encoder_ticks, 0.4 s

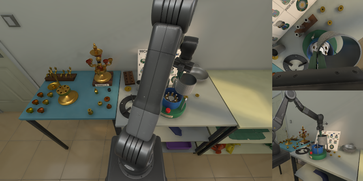R joints 24 40 79 0 60 12, 515 -280 1035, 1 -1 -100, -59 -81 0, 3. Torso joints 535. Base. Head 0 48. Camera -90 -1 1575, 67 0 -74, 0 -100 0
2326,2500,2951,2044,2734,2185,3,535,0,0,2048,2049,2595

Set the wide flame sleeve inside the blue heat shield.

2254,2452,3055,2045,2682,2257,0,535,0,0,2048,2049,2595
